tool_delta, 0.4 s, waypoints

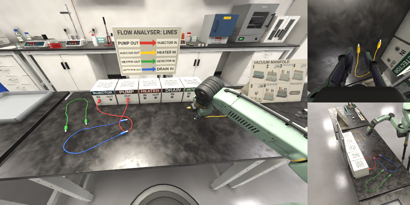R 244 403 398, 23 88 41, -21 -36 91, 30. Base. Head 14 39. Camera 1272, 0 63 78, 100 0 0

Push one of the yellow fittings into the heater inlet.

R471508560540534497500 B500500500
